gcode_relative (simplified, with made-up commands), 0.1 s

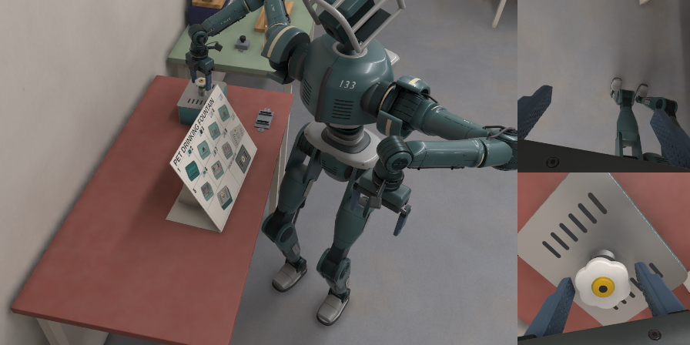R 73 -590 143, 0 0 -100, 2 100 0, 68. L 393 341 341, 0 0 -100, 0 -100 0, 110. Base. Camera 1210 628 1268, -56 -45 -70, -65 76 3

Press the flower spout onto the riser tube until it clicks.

G4 P0
